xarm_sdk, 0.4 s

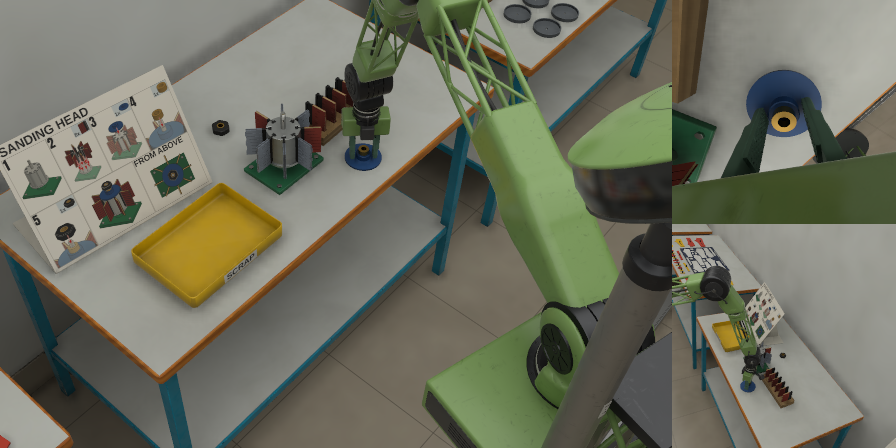R 887 -163 8, 0 0 -100, -49 -87 0, 44. Base. Camera -320 775 1506, 53 -38 -76, -56 -83 3
arm.set_servo_cartesian([886.5, -163.3, 7.9, 180.0, 0.1, -29.1])
arm.set_gripper_position(362)
base.move(0.0, 0.0, 0.0)

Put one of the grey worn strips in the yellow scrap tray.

arm.set_servo_cartesian([887.3, -154.5, 69.9, 180.0, 0.1, -29.1])
arm.set_gripper_position(332)
base.move(0.1, -0.2, 0.0)
